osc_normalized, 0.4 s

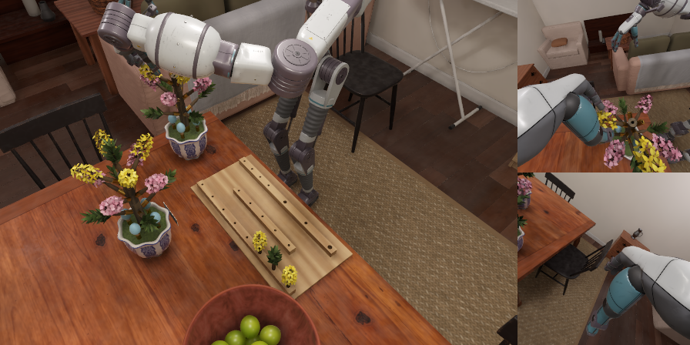R 469 -504 1114, 0 0 -100, 100 0 0, 119, tips 21 -14 152, 30 130 154, 6 130 155. L 676 -51 1189, -38 6 -92, -13 98 12, 29, tips 22 -23 153, 22 -93 155, 9 -54 92. Base. Camera 1083 948 1866, -42 -50 -76, -75 66 -1

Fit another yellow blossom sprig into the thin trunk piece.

[0.000, 0.000, 0.000, 0.000, 0.000, 0.000, -1.00, 0.000, 0.000, 0.000, 0.000, 0.000, 0.000, 0.000, 0.000, 0.000, 0.264, 0.225, 0.237, 0.054, -0.096, 0.117, 0.40, 0.000, 0.018, 0.000, 0.000, -0.013, 0.000, 0.000, 0.000, 0.000, 0.000, 0.000, 0.000]
